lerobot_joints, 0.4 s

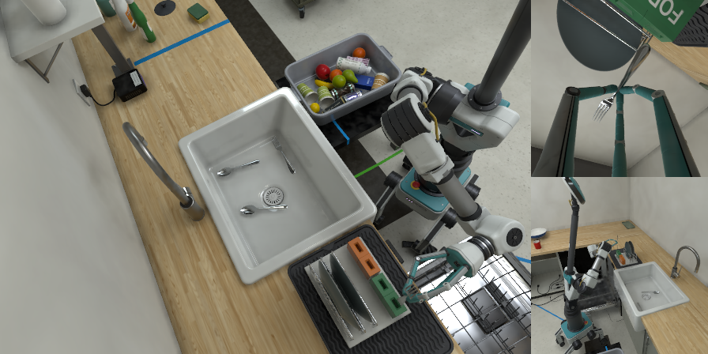R joints 148 -12 -119 105 49 -105 40, 713 154 348, 96 -28 4, 29 96 -2, 1, tips 0 -10 198, 3 4 199, -4 3 199. Torso joints 140. Base. Camera 950 82 1285, -24 -39 -89, -67 73 -14
{"j1.pos": 147.8, "j2.pos": -12.3, "j3.pos": -119.5, "j4.pos": 104.5, "j5.pos": 48.8, "j6.pos": -105.2, "j7.pos": 39.5, "grip.pos": 1, "thumb_x.pos": 0.0, "thumb_y.pos": -10.5, "thumb_z.pos": 197.9, "index_x.pos": 2.9, "index_y.pos": 4.2, "index_z.pos": 198.8, "middle_x.pos": -3.9, "middle_y.pos": 3.3, "middle_z.pos": 198.8, "t1.pos": 140.0, "forward.pos": 0.0, "left.pos": 0.0, "turn_left.pos": 0.0}

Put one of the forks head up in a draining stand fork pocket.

{"j1.pos": 145.7, "j2.pos": -12.8, "j3.pos": -120.7, "j4.pos": 104.8, "j5.pos": 48.6, "j6.pos": -105.0, "j7.pos": 39.2, "grip.pos": 23, "thumb_x.pos": 0.0, "thumb_y.pos": 14.6, "thumb_z.pos": 186.8, "index_x.pos": -28.5, "index_y.pos": -16.3, "index_z.pos": 179.7, "middle_x.pos": 27.9, "middle_y.pos": -15.9, "middle_z.pos": 179.7, "t1.pos": 140.0, "forward.pos": 0.0, "left.pos": 0.1, "turn_left.pos": 0.0}
